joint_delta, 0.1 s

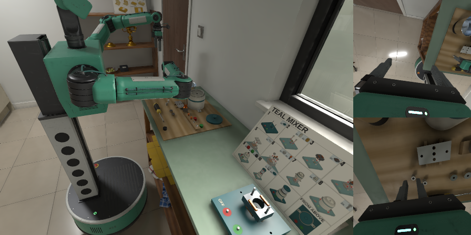R joints 84 2 -93 86 84 -86 84, 530 124 63, 0 0 -100, 0 -100 0, 24. L joints 132 65 -119 95 108 -98 27, 553 459 313, 0 0 -100, 0 -100 0, 110. Torso joints 605. Base. Camera 183 -943 647, 30 77 -57, 94 -35 3

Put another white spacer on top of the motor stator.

R499504500503499501499500 B500500500
